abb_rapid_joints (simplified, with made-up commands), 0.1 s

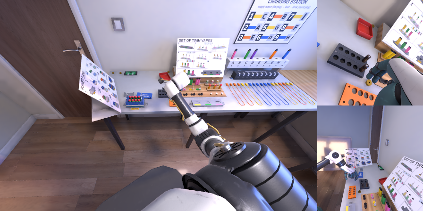R joints 19 30 99 6 -87 40, 495 -450 107, 1 0 -100, 77 -64 1, 57, tips 15 11 124, 24 82 125, 6 83 125, -10 41 66, -22 39 60. Torso joints 348. Base. Head -32 47. Camera 65 -46 646, 56 -36 -75, -53 -85 1
MoveAbsJ [18.9,29.6,99.3,6.1,-87.0,39.6], v10, fine, tool0;
g_MoveTo 56.9;
Set_thumb [15.1,10.8,124.4];
Set_index [23.8,82.5,125.2];
Set_middle [6.3,83.0,125.4];
Set_ring [-9.8,40.6,66.5];
Set_little [-21.5,39.3,60.0];
Set_torso [347.6];
Set_base [0.0,0.0,0.0];
Set_head [-32.1,47.0];

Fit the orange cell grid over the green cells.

MoveAbsJ [19.8,29.2,97.8,5.8,-86.5,39.0], v80, fine, tool0;
g_MoveTo 57.3;
Set_thumb [15.2,10.4,124.3];
Set_index [23.7,82.2,125.2];
Set_middle [6.3,83.2,125.4];
Set_little [-21.4,39.3,60.0];
Set_base [-4.9,1.5,-0.4];
Set_head [-32.0,47.0];
